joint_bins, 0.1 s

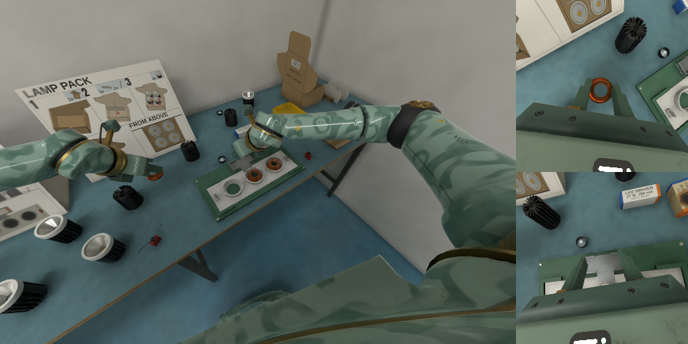R joints 85 39 -90 109 -157 74 40, 579 -113 76, 57 20 -79, 32 -95 -1, 56. L joints 106 45 -112 105 -128 53 28, 585 172 88, 47 -25 -85, -49 -87 -1, 36. Torso joints 268. Base. Camera 166 -25 496, 58 -20 -79, -33 -94 0

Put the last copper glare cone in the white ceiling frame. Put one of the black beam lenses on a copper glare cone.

129 115 127 119 123 138 134 130 128 123 129 140 115 138 143 71 128 128 128 128
